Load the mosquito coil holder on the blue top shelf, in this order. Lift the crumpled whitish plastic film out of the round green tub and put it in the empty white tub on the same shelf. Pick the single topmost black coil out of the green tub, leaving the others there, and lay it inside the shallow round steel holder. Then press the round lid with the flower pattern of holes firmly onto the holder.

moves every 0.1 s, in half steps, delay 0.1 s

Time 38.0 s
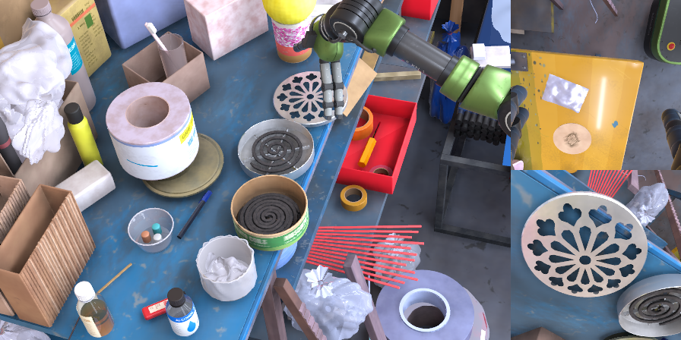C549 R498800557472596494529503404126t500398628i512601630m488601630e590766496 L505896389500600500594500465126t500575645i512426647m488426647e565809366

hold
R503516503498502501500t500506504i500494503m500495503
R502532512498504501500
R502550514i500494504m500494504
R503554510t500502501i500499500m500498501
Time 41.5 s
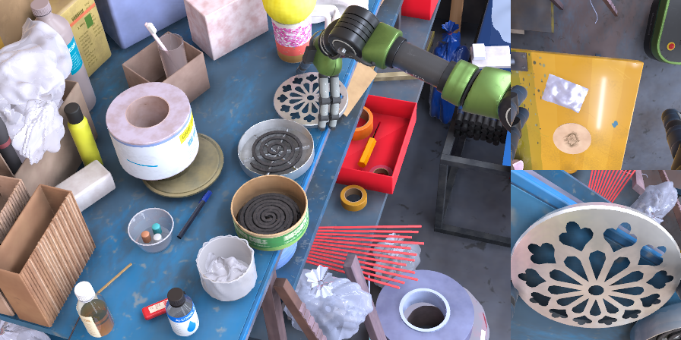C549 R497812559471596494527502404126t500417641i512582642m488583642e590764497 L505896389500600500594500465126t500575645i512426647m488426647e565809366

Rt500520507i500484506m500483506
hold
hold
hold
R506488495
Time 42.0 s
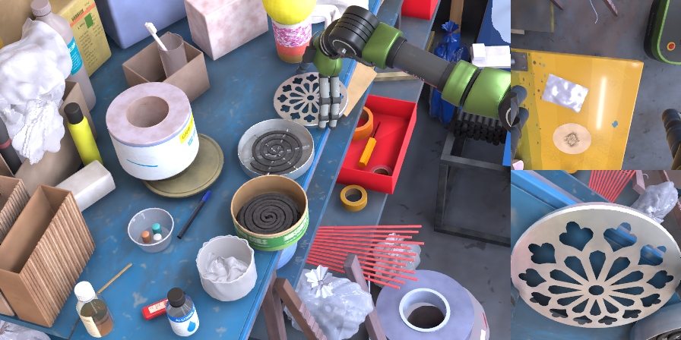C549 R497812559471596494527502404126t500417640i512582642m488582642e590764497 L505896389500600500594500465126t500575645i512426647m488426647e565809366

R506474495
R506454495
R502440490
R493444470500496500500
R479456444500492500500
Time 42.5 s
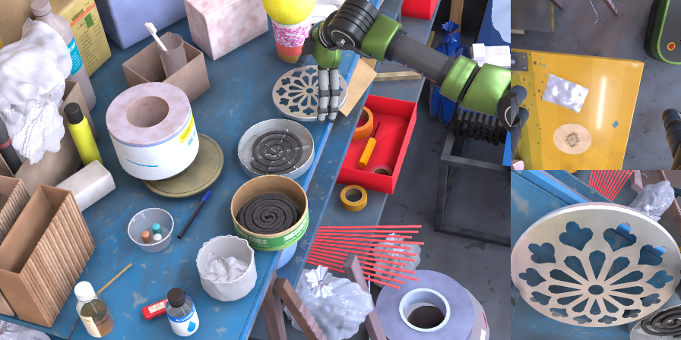C549 R497806559471596494527502404126t500417640i512581642m488582642e590763497 L505896389500600500594500465126t500575645i512426647m488426647e565809366

R467474420500488500500
R460488408500486500500
R456496404500484500500
R456498404500484500500
R459498407500486500500
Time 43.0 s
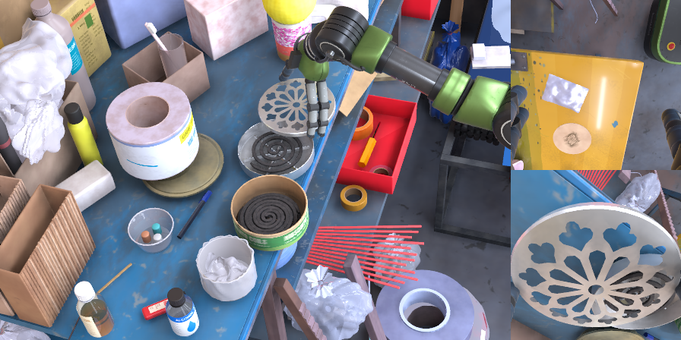C549 R489801543472596492536502407126t500417640i512581642m488582642e586765491 L505896389500600500594500465126t500575645i512426647m488426647e565809366

R462498414498486501500
R468498425498488501500
R473500437498490501500
R481502453500492500500
R487504466
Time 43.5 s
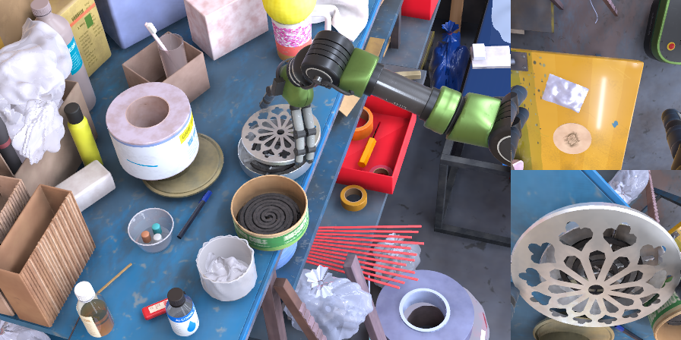C549 R481802527473596489544502410126t500417640i512581642m488582642e582765483 L505896389500600500594500465126t500575645i512426647m488426647e565809366

R496504480
hold
hold
hold
hold
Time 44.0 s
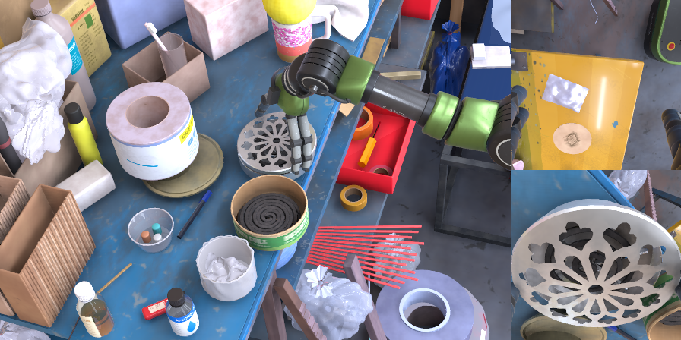C549 R479803524473596488545502411126t500417640i512581642m488582642e581764481 L505896389500600500594500465126t500575645i512426647m488426647e565809366

hold
R504498499
R506498500
hold
hold
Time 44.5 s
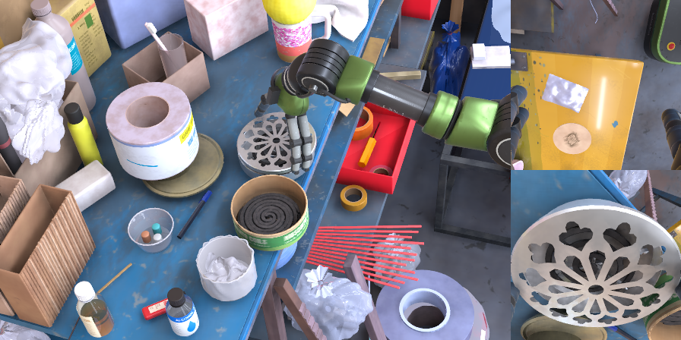C549 R479803524473596488545502411126t500417640i512581642m488582642e581764481 L505896389500600500594500465126t500575645i512426647m488426647e565809366

hold
R506500498502502506500
R506504498505502512500
R507506496507502515500
R507506496506502513500
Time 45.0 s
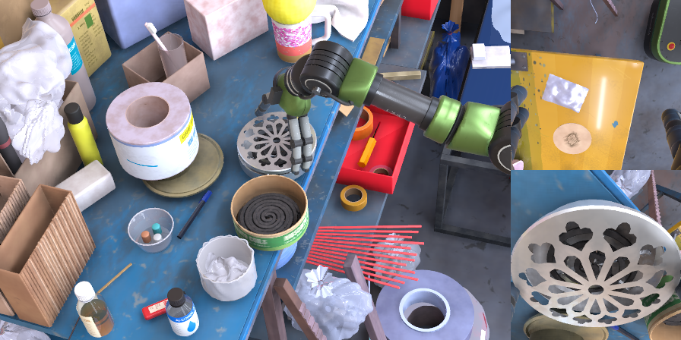C549 R479803524470595490544505411126t500417640i512581642m488582642e582767481 L505896389500600500594500465126t500575645i512426647m488426647e565809366

R506506498
R504506499502500506500
R500506500
R498502501
R496500501499500498500
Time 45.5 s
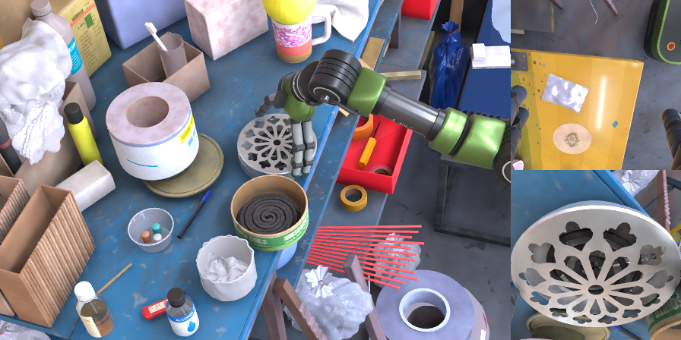C549 R479805524464593492544509411126t500417640i512581642m488582642e585775480 L505896389500600500594500465126t500575645i512426647m488426647e565809366

R498500501
R500502500498500494500
R502504499496500493500
R502502499498500491500
R506504498498500491500
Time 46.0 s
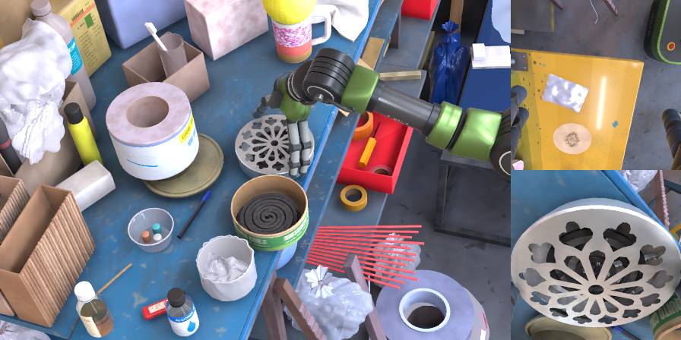C549 R478806525468594491544506410126t500417640i512581642m488582642e583771481 L505896389500600500594500465126t500575645i512426647m488426647e565809366

R506504498498500494500
R507506496498500494500
hold
hold
hold
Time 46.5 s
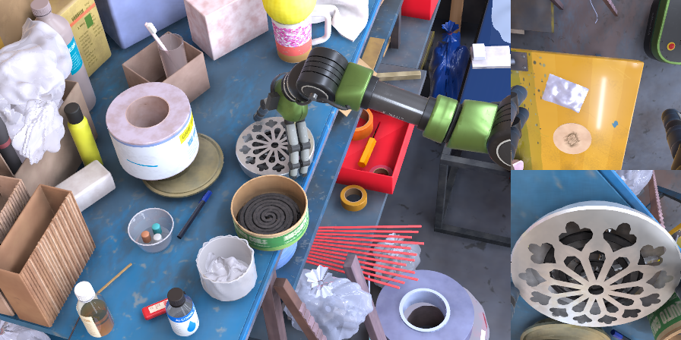C549 R478807525472595489544503410126t500417640i512581642m488582642e582764481 L505896389500600500594500465126t500575645i512426647m488426647e565809366

hold
R506504498
R503510497t500518507m500482506
R503514497
R505518496
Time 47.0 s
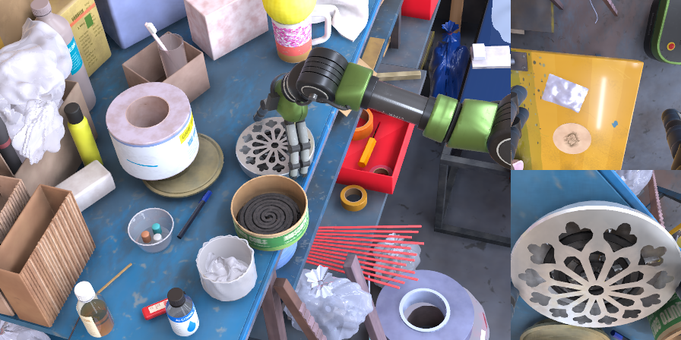C549 R478807525472595489544503410126t500417640i512581642m488582641e581764481 L505896389500600500594500465126t500575645i512426647m488426647e565809366

R505520496
R503520497
R503520497
hold
hold
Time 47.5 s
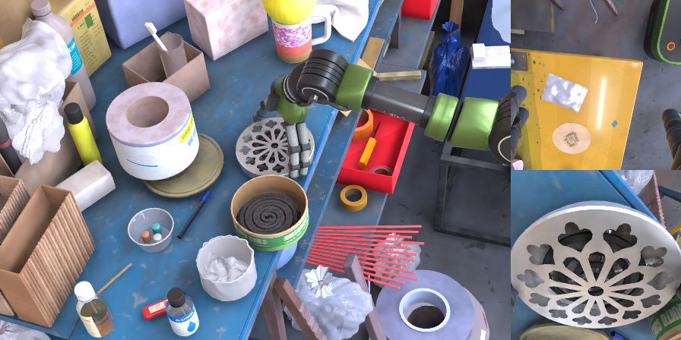C549 R478808525471595489544503410126t500417640i512581642m488582641e581762481 L506896388500600500594500465126t500575645i512426647m488426647e565809366

hold
R506510498
R507500499
R507492499
R506486498
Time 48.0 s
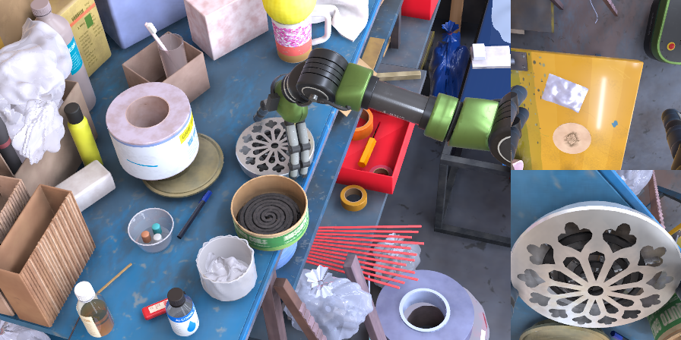C549 R478808525472595489544503410126t500417640i512581642m488582641e581762481 L505896389500600500594500465126t500575645i512426647m488426647e564809366

R506484498
R507486496
hold
Rt500528507i500478505m500478506
Ri500480504
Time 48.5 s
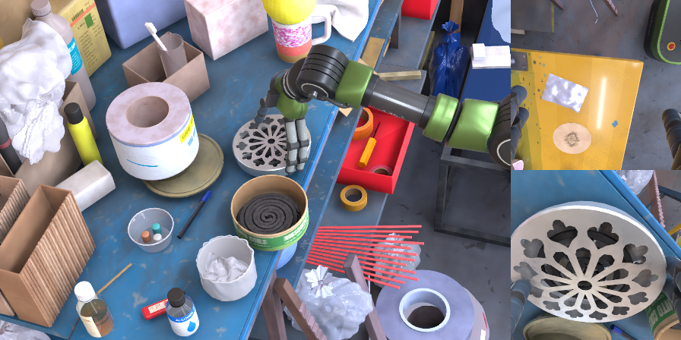C549 R478805524471595490544504410125t500428645i512570646m488571646e581764481 L506896388500600500594500465126t500575645i512426647m488426647e565809366

Rt500524504i500482503m500482504
Ri500486502m500486502
Rt500519502m500486502
Ri500486501
Rt500518501m500486501
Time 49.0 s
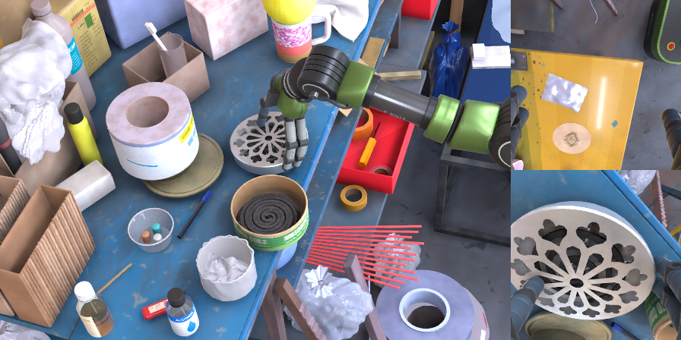C549 R477804525470595492544506411105t500439648i512561648m488562648e581764481 L506896388500600500594500465126t500575645i512426647m488426647e565809366

hold
Rt500518501i500486501m500486501
hold
R507514499497500497500t500519501i500486501m500486501
R509514498500500500500
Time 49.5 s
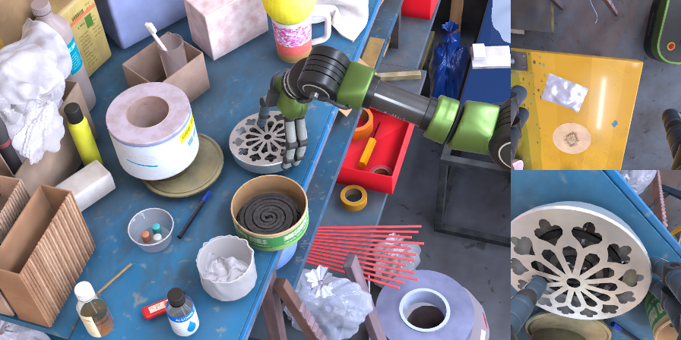C549 R477804525470595492544507411099t500442647i512558648m488559648e581765481 L506896388500600500594500465126t500575645i512426647m488426647e565809366

R507514496503500500500t500518500i500486500m500485500
R509512495504500502500t500518500i500486500m500486500
R508510494504500502500t500518499i500486499m500486499
R507508496504500502500t500518499i500485499m500485499
R506508498t500519498i500484498m500484499
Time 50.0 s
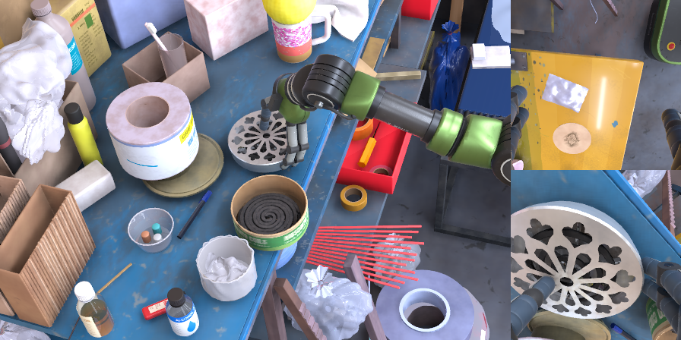C549 R478804524467594498544514411082t500451646i512549648m488551648e583772479 L505896388500600500594500465126t500575645i512426647m488426647e565809366

Rt500519498i500483498m500482499
Rt500520497i500482498m500481498
Rt500520497i500482498m500481498
Rt500520496i500482497m500481497
Rt500520497i500482497m500481497
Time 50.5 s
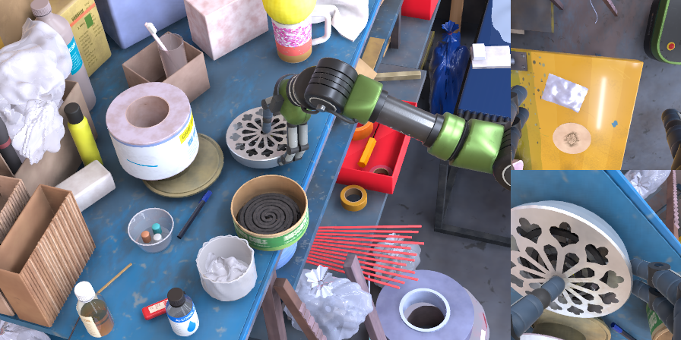C549 R478804524466594500544516412061t500462644i512539647m488540647e583774478 L506896388500600500594500465126t500575645i512426647m488426647e565809366

hold
hold
hold
hold
R504504502495500497500t500515497i500485497m500486498
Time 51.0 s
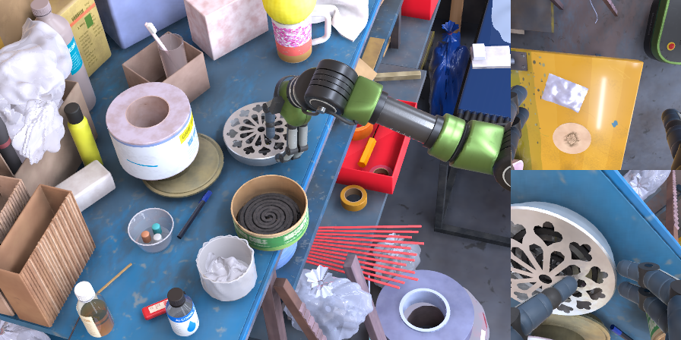C549 R478805524466594500544516411034t500475642i512527646m488526645e583775478 L505896388500600500594500465126t500575645i512426647m488426647e565809366

R506504498t500514497i500485497m500489498
R509506495m500489498
R512506490t500507500m500492499
R516506484t500501502i500494499m500497500
R522506479t500498503i500497500m500500501
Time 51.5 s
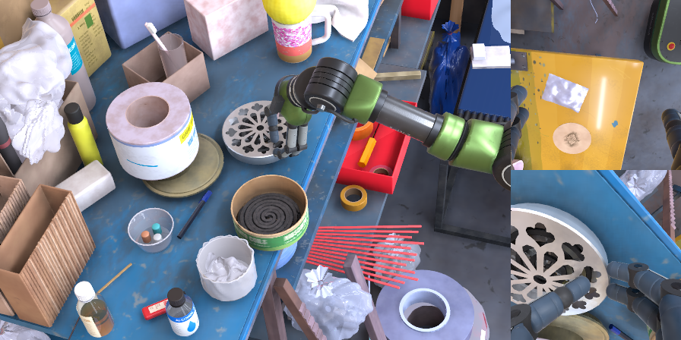C549 R478804523467594499544514411014t500486641i512518644m488515644e583775478 L505896388500600500594500465126t500575645i512426647m488426647e565809366

R525508474t500497502i500500501m500503502
R527510473t500493502i500506502m500507502
R525510471t500489503i500510502m500510502
R525510471t500490502m500508501
R523512475t500493501
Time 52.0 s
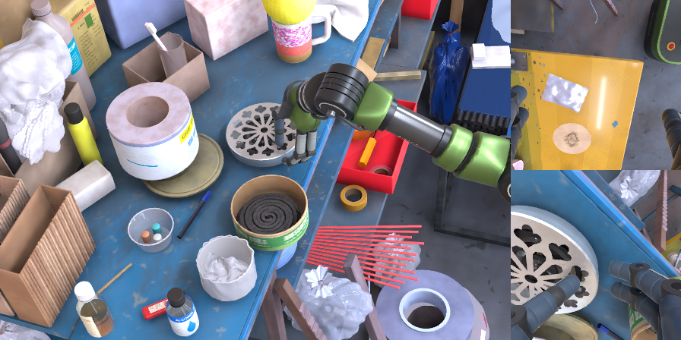C549 R482804518466594499544515411033t500473645i512523646m488523646e586782475 L505896389500600500594500465126t500575645i512426647m488426647e565809366

R522512479
R515510487t500501500
Rt500504500
Rt500505500
Rt500507500
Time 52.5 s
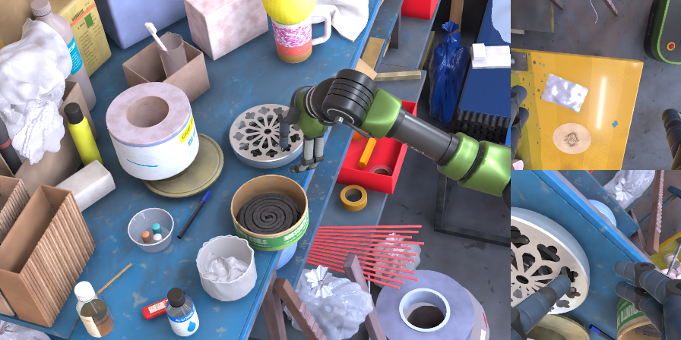C549 R485804515466594499544515411043t500466646i512526647m488526647e588787473 L505896389500600500594500465126t500575645i512426647m488426647e565809366

Rt500508500
Rt500509500
Rt500509499
Rt500508499
Rt500507499
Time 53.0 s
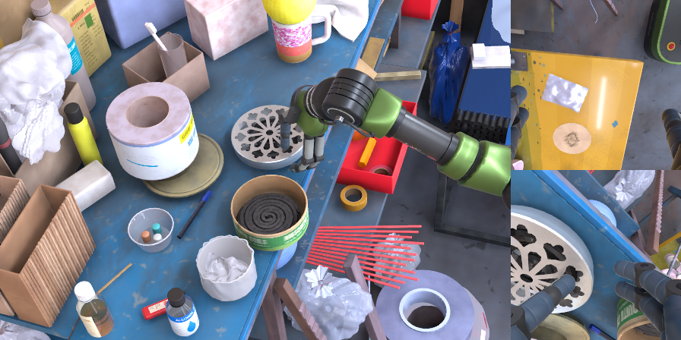C549 R485804515466594499544515411037t500472646i512526647m488526647e588787473 L506896389500600500594500465126t500575645i512426647m488426647e565809366

hold
R505502496t500506499
R506486495t500506499
R506470495
R506452495
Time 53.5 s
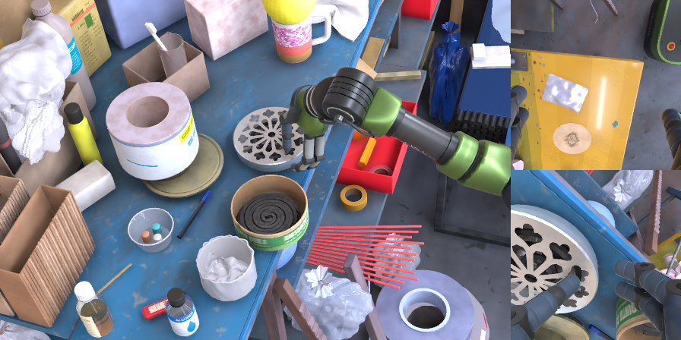C549 R485804515467595499544514411032t500477645i512526647m488526647e587786473 L505896389500600500594500465126t500575645i512426647m488426647e565809366

R507450496t500497500
Rt500495501
hold
hold
Rt500499500
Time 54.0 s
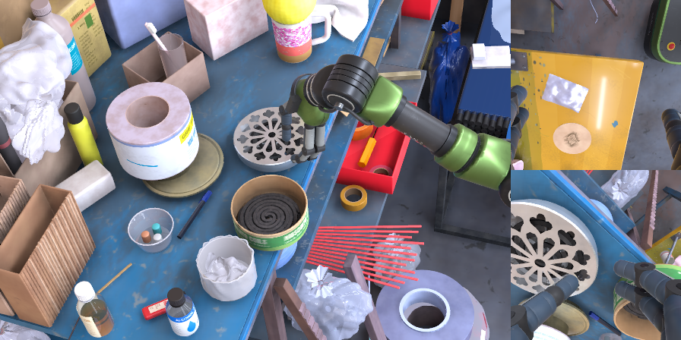C549 R486797515467595498544513411035t500474646i512526647m488526647e586784474 L505896389500600500594500465126t500575645i512426647m488426647e565809366

hold
hold
hold
hold
R503498500
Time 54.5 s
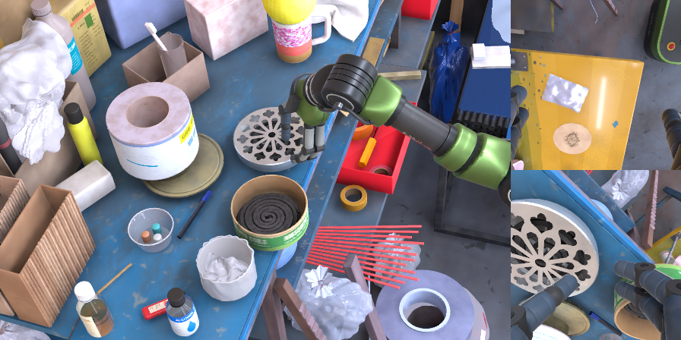C549 R486797515468595498544513411036t500473646i512526647m488526647e586783474 L505896389500600500594500465126t500575645i512426647m488426647e565809366

hold
hold
R502498499
hold
hold
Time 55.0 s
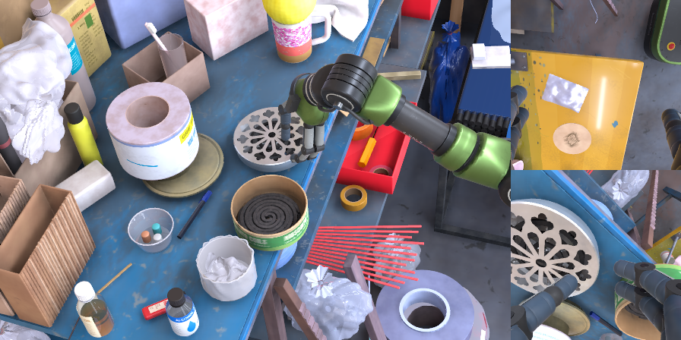C549 R486797515468595498544513411036t500473646i512526647m488526647e586783474 L505896389500600500594500465126t500575645i512426647m488426647e565809366

R504490486502494496500
R505484472504486492500
R503478451504478486500
R503480432506472482500
R501486413506468479500
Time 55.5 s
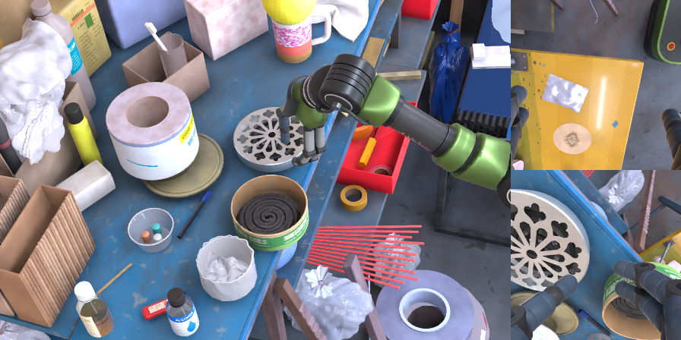C549 R486795510473596497552512415036t500473646i512526647m488526647e585782473 L505896389500600500594500465126t500575645i512426647m488426647e565809366

R499492399506464476500
R497494390506464476500
R497496388506462476500
R498498395508464478500
R500500406506468479500
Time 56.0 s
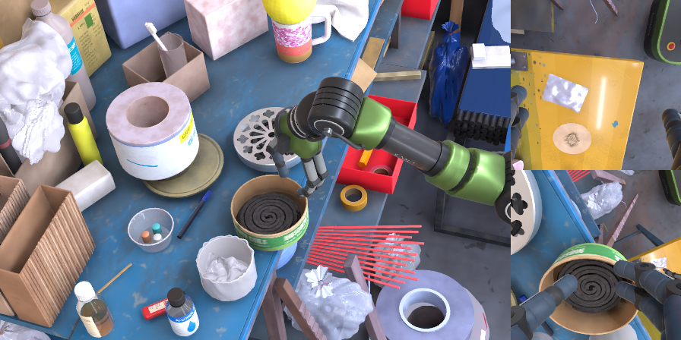C549 R485793489490599497573506432036t500473646i512526647m488526647e581778464 L505896389500600500594500465126t500575645i512426647m488426647e565809366

R501506426504476483500
R502512443503482487500
R503512466
hold
R505502496500498500500
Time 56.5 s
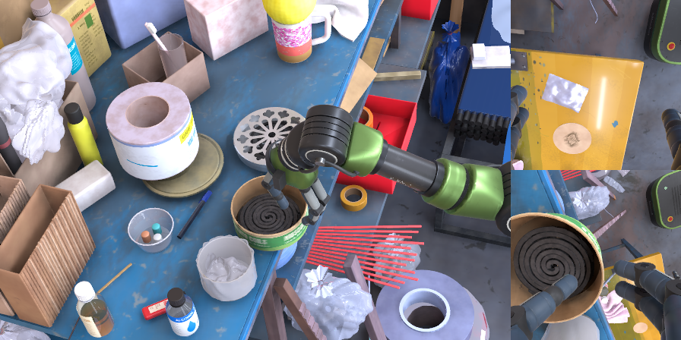C549 R485795476500600500583500444036t500473646i512526647m488526647e579776457 L505896388500600500594500465126t500575645i512426647m488426647e565809366

hold
hold
hold
R503510500
R501522502
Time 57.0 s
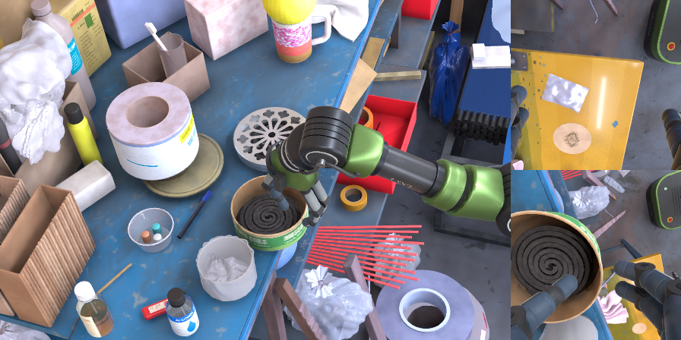C549 R485795476500600500583500444036t500473646i512526647m488526647e579776456 L505896389500600500594500465126t500575645i512426647m488426647e565809366

R503532503
R501536504
R497532505
R489528509
R481516511500502500500
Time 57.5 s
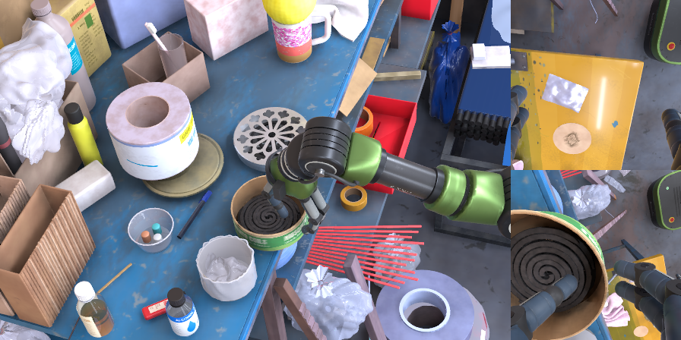C549 R484802476500600500583500444036t500473646i512526647m488526647e580778456 L505896389500600500594500465126t500575645i512426647m488426647e565809366

R473508515
R470500517
R470500517
R470498517501502502500
R470498517
